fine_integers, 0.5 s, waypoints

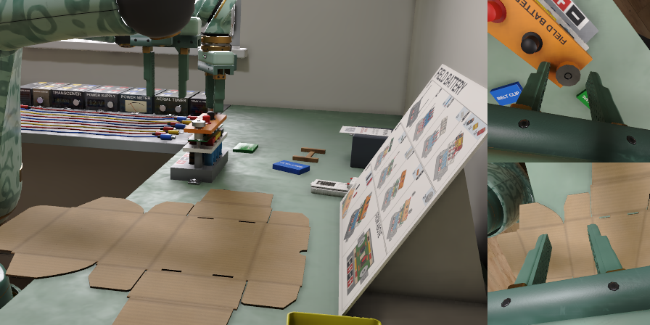R 411 -155 205, 0 0 -100, 93 -36 0, 44. L 564 110 130, 0 -1 -100, -8 100 -1, 44. Base. Camera 240 -1140 352, 29 92 -26, 96 -29 3
41083,-15496,20485,25862,17759,32,4368,56418,10955,13027,1214,-31376,100,4388,0,0,0

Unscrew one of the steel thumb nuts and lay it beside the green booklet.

41081,-15490,20483,25862,17759,31,4368,56344,10956,13014,1694,-31333,137,1526,1,5,0
